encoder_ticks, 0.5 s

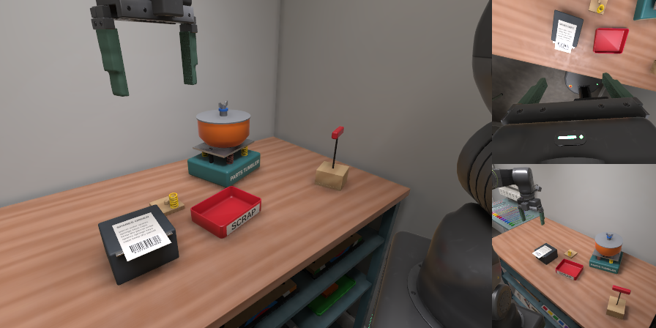R joints -21 20 82 0 78 21, 498 97 354, 0 0 -100, 0 -100 0, 110. Torso joints 503. Base. Camera 183 348 402, 50 -76 -42, -83 -56 0
1812,2279,2982,2048,2931,2284,110,503,0,0,2048

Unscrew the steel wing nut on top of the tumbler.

1875,2297,2960,2047,2936,2321,70,503,0,0,2048
